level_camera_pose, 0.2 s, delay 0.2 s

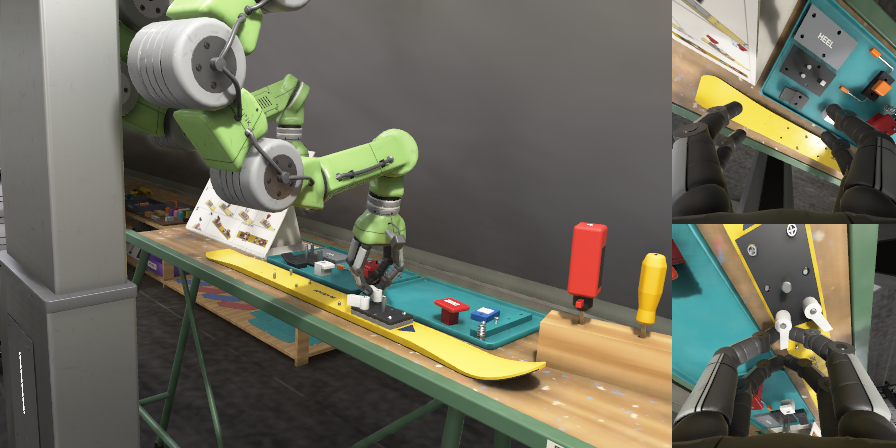R 80 332 1064, -8 98 18, -93 -1 -36, 5, tips 19 -10 146, 18 11 146, -18 5 145, -18 -6 145. L -105 239 1378, 0 100 0, 94 0 -33, 94, tips 18 55 147, 18 -55 147, -18 -55 147, -18 55 147. Base. Camera 1249, 1 20 98, 100 -4 0
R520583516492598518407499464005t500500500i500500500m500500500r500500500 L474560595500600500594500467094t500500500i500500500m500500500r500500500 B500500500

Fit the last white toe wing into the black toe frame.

R520585516492598518407499464000t500511495i500485493m500486493r500514493 Li500499500m500499500
